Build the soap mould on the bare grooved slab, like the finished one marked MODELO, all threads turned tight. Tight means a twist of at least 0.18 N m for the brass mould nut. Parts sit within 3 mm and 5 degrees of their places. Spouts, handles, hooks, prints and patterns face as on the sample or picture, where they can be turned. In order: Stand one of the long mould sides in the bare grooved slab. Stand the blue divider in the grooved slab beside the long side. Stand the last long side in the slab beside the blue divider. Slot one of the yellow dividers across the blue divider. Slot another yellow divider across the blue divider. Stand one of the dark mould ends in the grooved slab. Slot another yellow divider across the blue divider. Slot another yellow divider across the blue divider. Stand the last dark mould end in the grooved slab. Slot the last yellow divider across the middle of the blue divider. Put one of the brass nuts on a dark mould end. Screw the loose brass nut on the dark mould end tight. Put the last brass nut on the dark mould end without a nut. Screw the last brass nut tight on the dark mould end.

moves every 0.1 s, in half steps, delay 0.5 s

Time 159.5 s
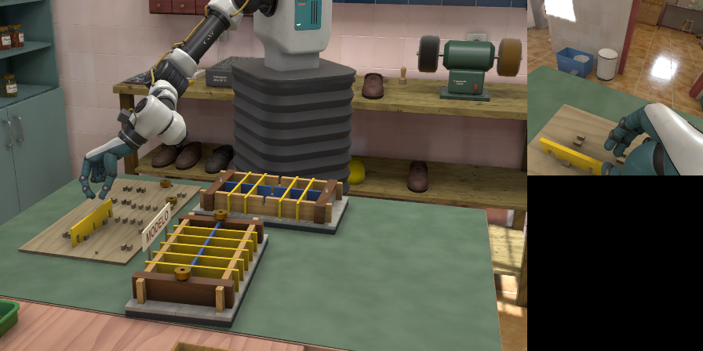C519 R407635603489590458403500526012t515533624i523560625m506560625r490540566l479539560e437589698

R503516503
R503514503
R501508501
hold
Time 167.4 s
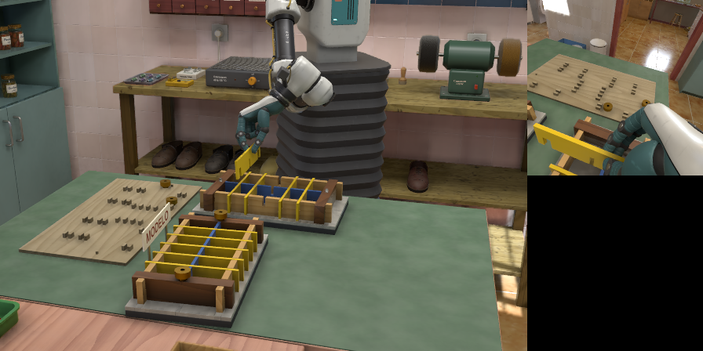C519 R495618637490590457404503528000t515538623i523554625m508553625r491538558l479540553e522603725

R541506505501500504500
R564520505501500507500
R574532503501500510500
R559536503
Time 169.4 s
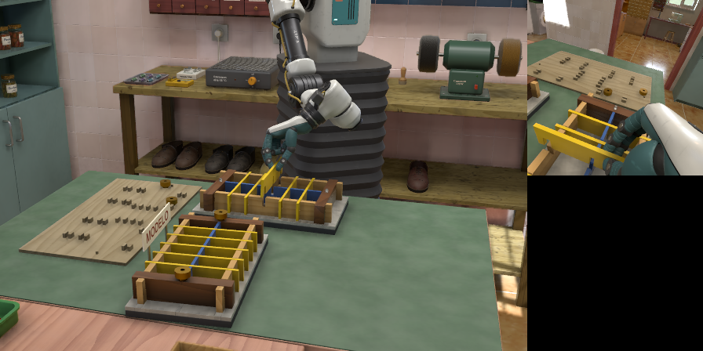C519 R510630637480590460404491528000t515538623i523554625m508553625r491538558l479540553e535602727

R500508503
R503508503
R503508503
R500508503
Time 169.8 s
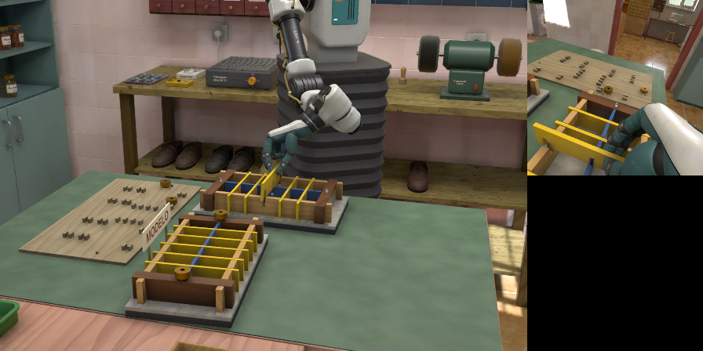C519 R510633637479589460405491528000t515538623i523554625m508553625r491538558l479540553e535603728

R500506503
R504502501
R507498501
R507498501
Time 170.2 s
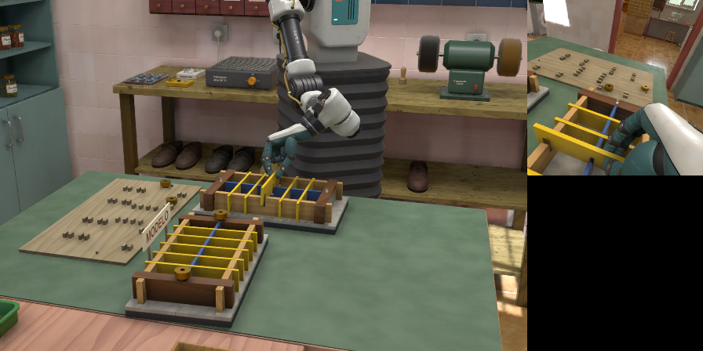C519 R510635637479589460404491528000t515538623i523554625m508553625r491538558l479540553e535603728

R504500501
R500502503499498496500
R497504503499498493500
R497508503499500493500
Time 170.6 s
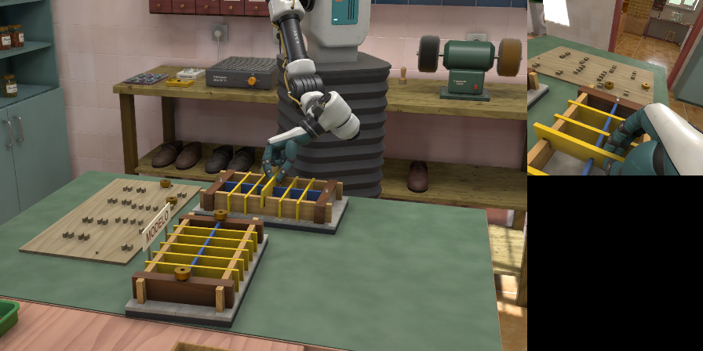C519 R510637637479589460405491528000t515538623i523554625m508553625r491538558l479540553e535603728

R500508503
R500508503499500499500
R500508503499500499500
R500508503
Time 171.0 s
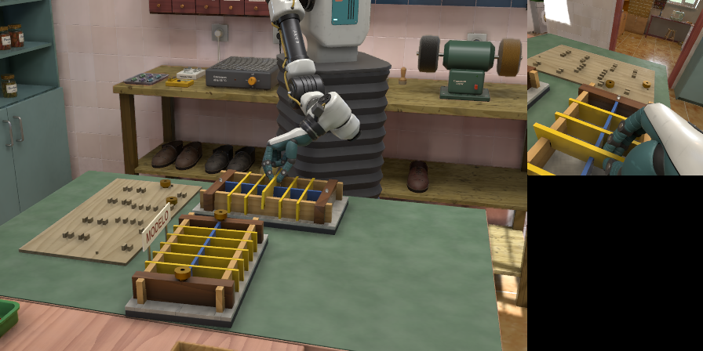C519 R510638637481589459404493528000t515538623i523554625m508554625r491538558l479540553e535603728

R500506503
hold
hold
Rt502521491
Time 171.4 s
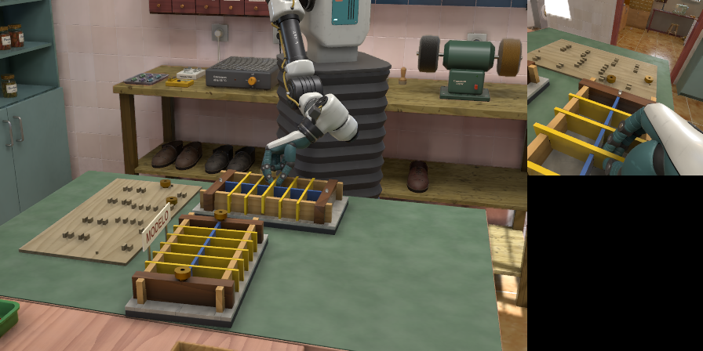C519 R510640637484590459404495528000t515538623i523554625m508554625r491538558l479540553e534604729

R501498501t501511496i499495498m499495497
Rt500499500i500501500m500501500
Rt500498500i500503500m500502500
Rt500496500i500504500m500504500
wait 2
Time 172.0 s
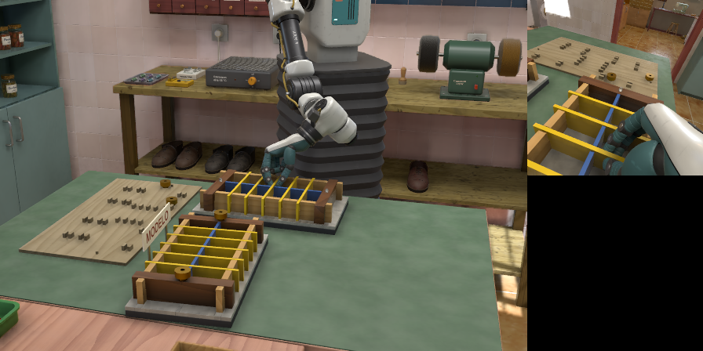C519 R510642637484590459404496528000t515538623i523554625m508553625r491538558l479540553e534604729

Ri500502500m500504500r500501503l500500502
Rm499503500r500500503l500498503
Rt500499501i500502500r500500503l500499505
Rr500501504
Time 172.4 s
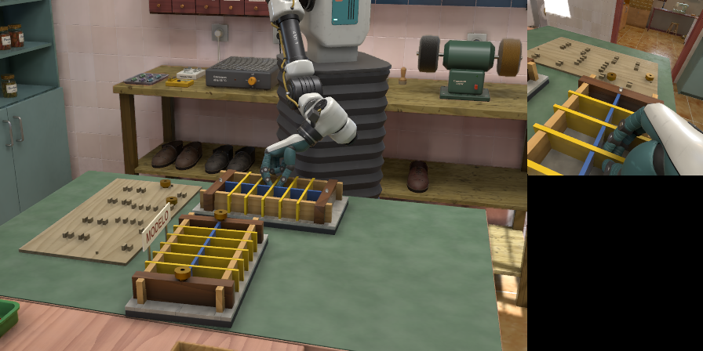C519 R510642637484590459404496528005t515536624i523557625m508556625r491538558l479540553e534604729

R501496504
hold
Rt500499500i501501500m500502500
R501484501t500488500i501512500m500515500r499501501l500500501
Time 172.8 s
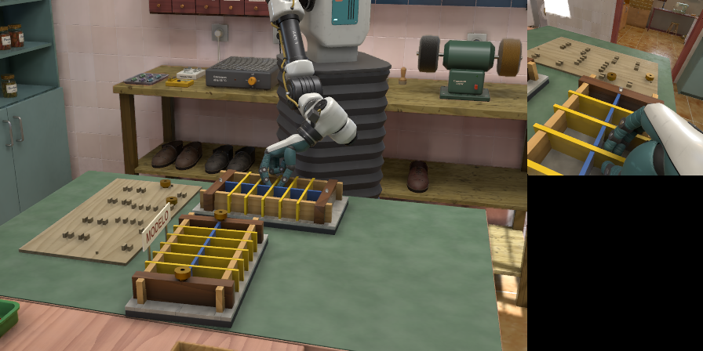C519 R510642637484590459404496528011t515534623i523559625m507560625r491539561l479539555e534604729

R501466501m499517500
R489450500503498500500i500510500m499517500r500500501
R467444501507492499500m500507500r500500501
R438450500513486499500m500498500
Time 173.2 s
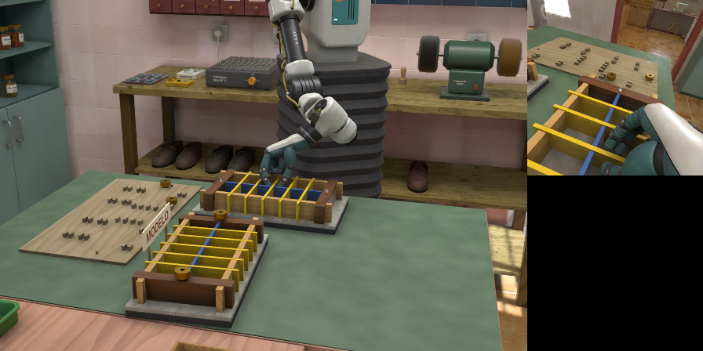C519 R510642637484590459404496528013t515533624i523561625m507560625r491540564l479539558e534604729

R411470498518480499500
R393486496521474499500m500496500
R387496496521472499500
R387502496521474499500
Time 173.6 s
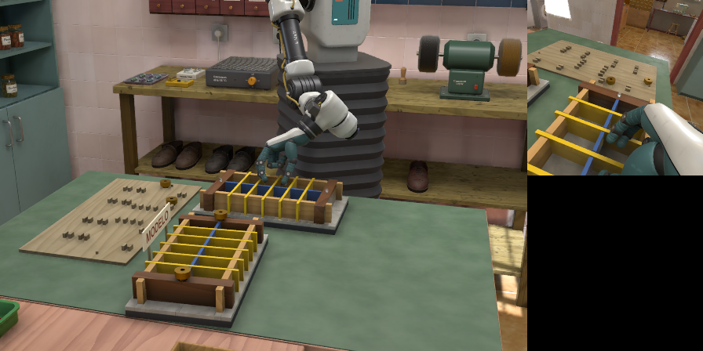C519 R509637637484590459404495527037t515522625i524572625m506576625r490540565l478539559e533604729

R391504495521474499500
R390508496524474499500
R393514496523474500500
R397520498521476499500
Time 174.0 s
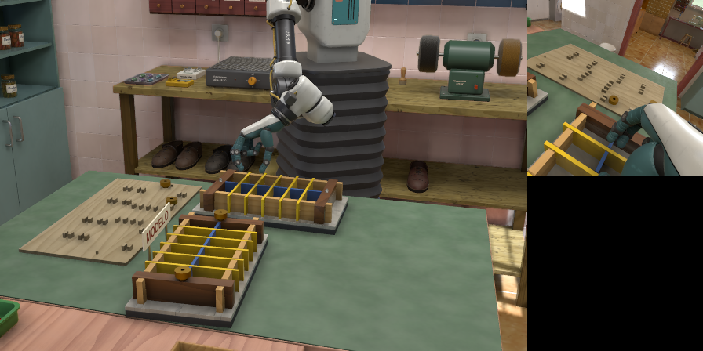C519 R493631636491594469401495513038t515521624i524573625m506574625r490540566l478539559e519604727

R404528497518478499500
R421526497514482500500
R446524500511486500500
R473514501
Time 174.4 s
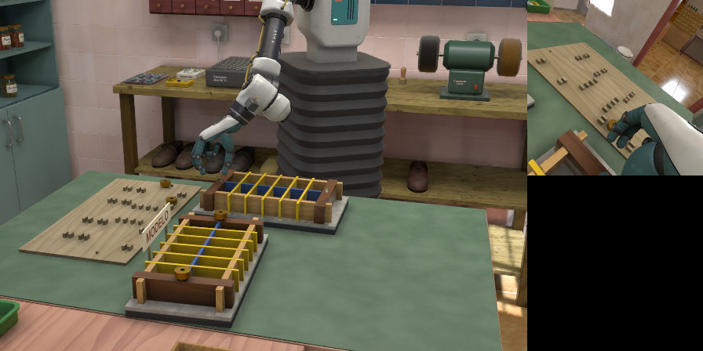C519 R469633636497599484400496493037t515521624i524573625m506573625r490540566l478539559e500600726

hold
hold
hold
R501500504
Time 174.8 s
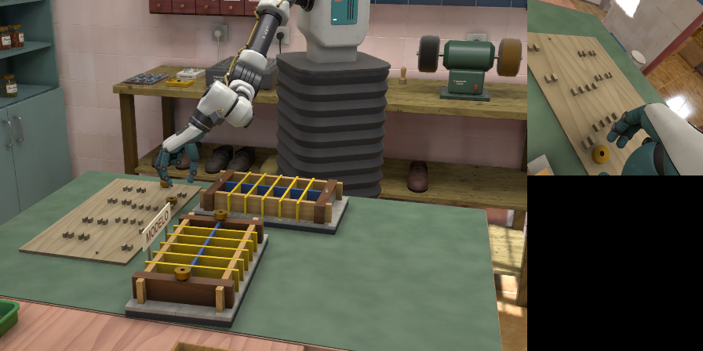C519 R449639636500600497403499477037t515521624i524573625m506573625r490540566l478539559e489594723

R501512504
R503526503
R504532501
R501532501
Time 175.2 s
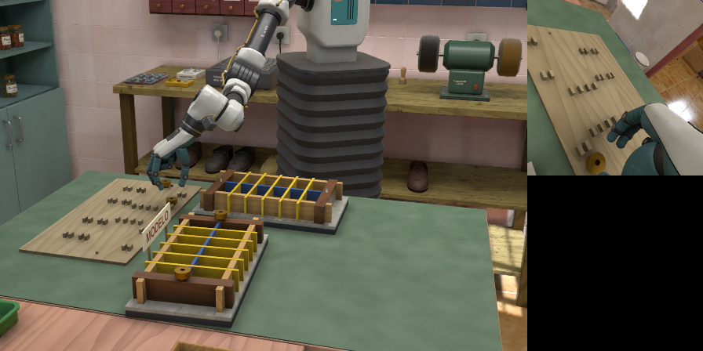C519 R445641636500600500404500473037t515521624i524573625m506573625r490540566l478539559e488593722

R500524503
R501516504
R503510503
R501506501
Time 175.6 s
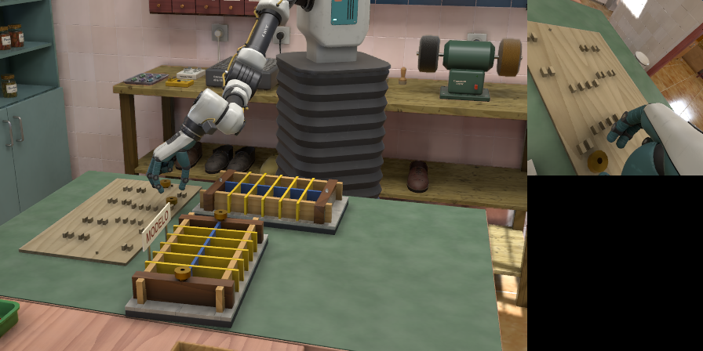C519 R445644636500600500404500474037t515521624i524573625m506573625r490540566l478539559e489593722

hold
hold
hold
Rt500505500i500495500m500496500
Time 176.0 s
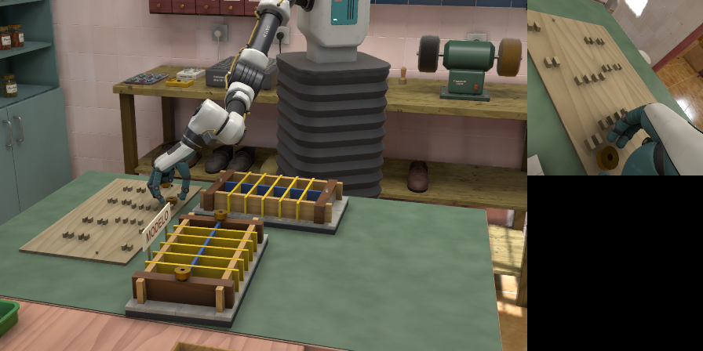C519 R445650636500600500404500474037t515521624i524573625m506573625r490540566l478539559e491593721

hold
Rt500505500m500496500
Rt500504500i500495500m500496500
Rt500504500i500495500m500496500
Rt500504500m500496500
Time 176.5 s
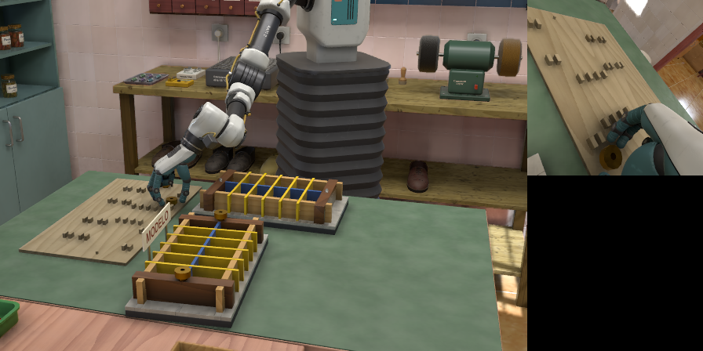C519 R445652636500600500404500474037t515521624i524573625m506573625r490540566l478539559e491593721

Rt500499500i499500500m500496500
Rt500499500i500501500m500498500
Rt500507498i499496499
Rt501514497i500493499m500497499r500500497l501501498
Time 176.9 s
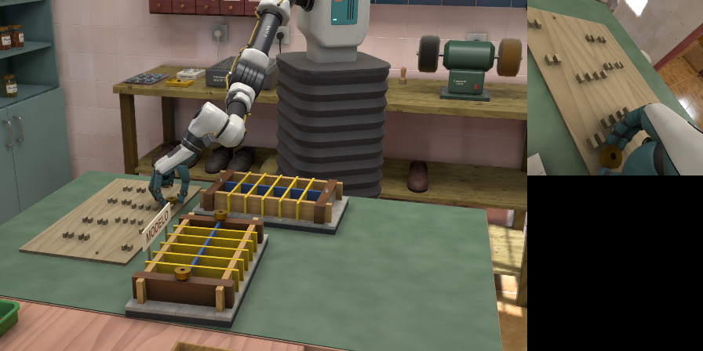C519 R445652636500600500404500474027t515526624i524567625m506569625r490540566l478539559e491593721

Rt501513497i499494499
Rm500496498r500500497l501501497
Ri499494498m500495498r500500497l501500498
Rr500500497l500500498
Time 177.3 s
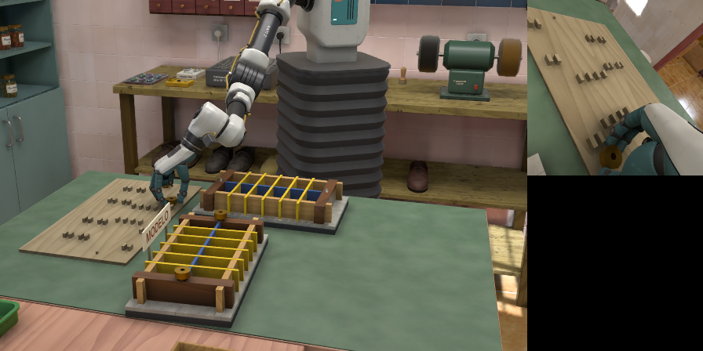C519 R445652636500600500404500474025t515526625i523566626m506565625r490540566l478539559e491593721

Rr500500497l500500498
hold
Rr500501497l500501498
R503484503
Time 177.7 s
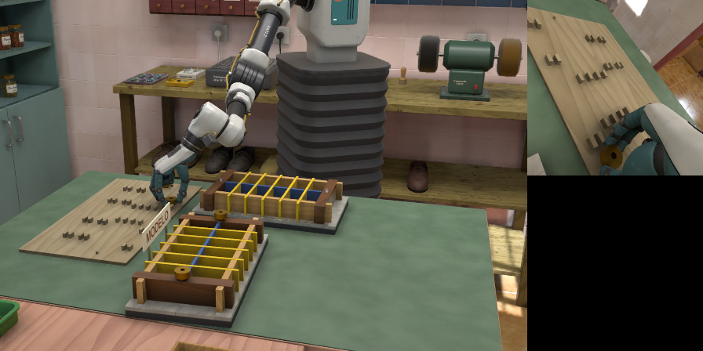C519 R445652636500600500404500474022t515529624i524565626m506566625r490540563l479540557e491593721

R503466503
R507450504500492500500r500501498l500501498
R521446507500478500500
R534452509500468500500t501512497m500495498l500501498
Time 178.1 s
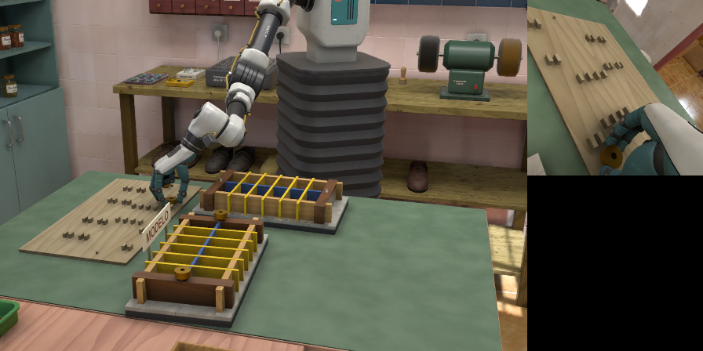C519 R445652636500600500404500474021t515529624i524564625m506566625r490540560l479540554e491593721

R541460510500462500500t502513497i499493498m500494498r499501499
R542468509500460500500t502515496i499492498
R542472509500460500500r500502499
R544474507500460500500
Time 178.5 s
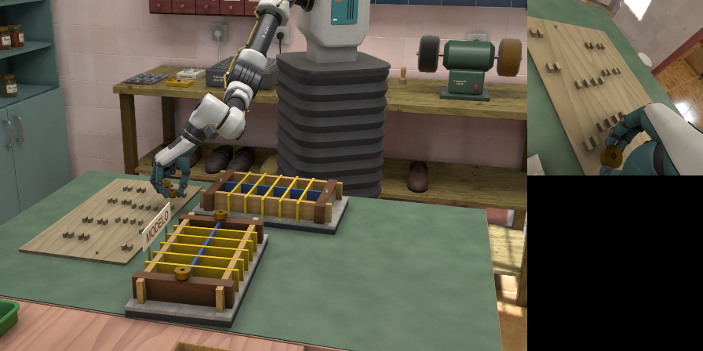C519 R446645636500600500405500470021t515529624i524564625m506566625r490541557l478541552e490594722

R544476507500460500500t502514496m500493497
R542478509500460500500
R542478509500460500500
R542482509500460500500
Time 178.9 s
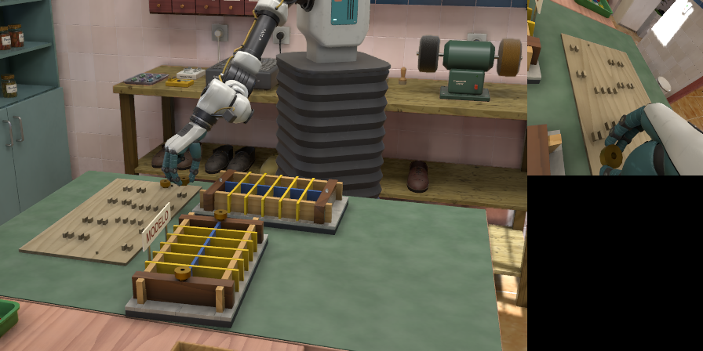C519 R454638637500600500416499445021t515529624i524564625m506566625r490542556l478542551e484597731

R542484509500460500500
R541488507500460500500
R541490507500462500500
R535494504499468499500
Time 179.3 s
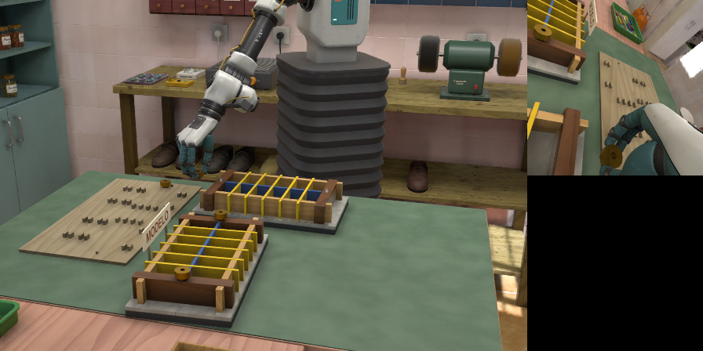C519 R463634638499600500436499423021t515529624i524564625m507565625r490543556l478542551e480599737

R525498506499476499500
R516498504500486500500
R508496503500494500500
hold
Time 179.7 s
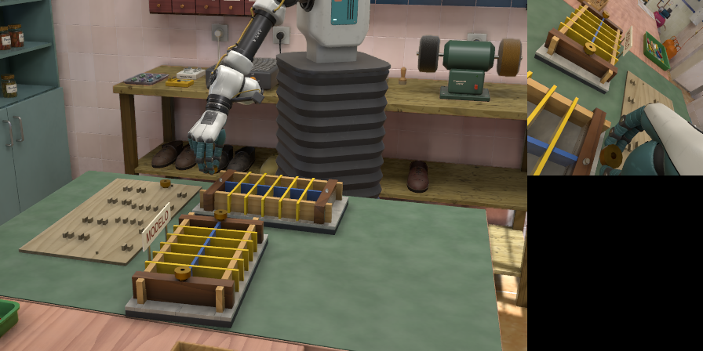C519 R472631640499600500461499408021t515529624i524564625m507565625r490543556l478542551e476599742

hold
R500498500
R500502500
R500506500
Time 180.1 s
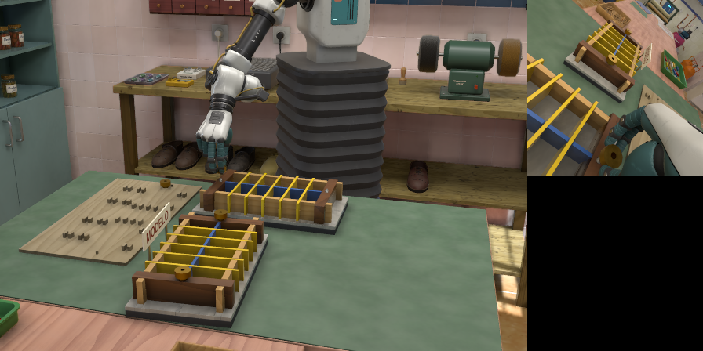C519 R476631640499600499475499403021t515529624i524564625m507565625r490543556l478542551e475598744

R501508501
R500508503
R500508503
R501508501
R503508500
